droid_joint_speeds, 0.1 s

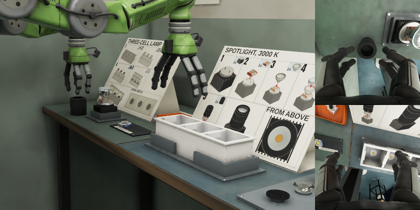R joints -4 -19 84 44 132 135 -145, 503 -158 161, 4 3 -100, 17 -98 -3, 126, tips 18 -74 147, 18 74 147, -18 74 147, -18 -74 147. L joints 22 -25 84 39 42 -121 106, 452 349 95, 0 0 -100, -5 -100 0, 65, tips 18 43 147, 18 -38 147, -18 -39 147, -18 38 147. Torso joints 763. Camera -249 -1058 346, 59 78 -20, 80 -60 1

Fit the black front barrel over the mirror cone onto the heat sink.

[0.00, 0.00, 0.00, 0.00, 0.00, 0.00, 0.00, 0.00, 0.000, 0.000, 0.000, 0.000, 0.000, 0.000, 0.000, 0.000, 0.000, 0.000, 0.000, 0.000, 0.00, 0.00, 0.00, 0.00, 0.00, 0.00, 0.00, 0.54, 0.000, 0.038, 0.010, 0.000, -0.083, 0.010, 0.000, -0.082, 0.010, 0.000, 0.083, 0.010, 0.000]
